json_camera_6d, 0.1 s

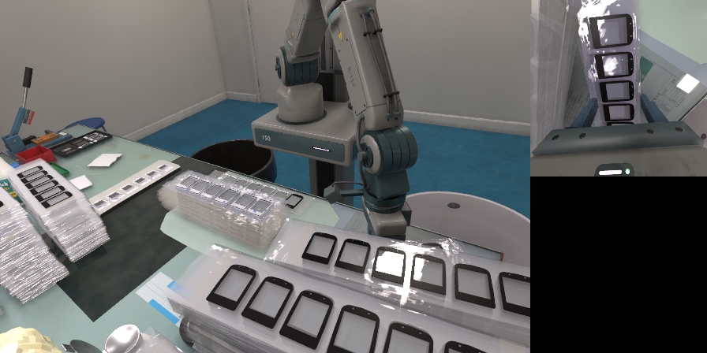R 220 151 599, 12 86 50, 4 -50 86, 76. Camera 1231, -12 -85 -52
{"arm": {"position": [0.220, 0.151, 0.599], "rotation": [-0.992, 0.081, 0.099, 0.045, -0.505, 0.862], "gripper": 0.076}}

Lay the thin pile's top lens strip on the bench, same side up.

{"arm": {"position": [0.220, 0.147, 0.600], "rotation": [-0.992, 0.080, 0.100, 0.045, -0.508, 0.860], "gripper": 0.073}}
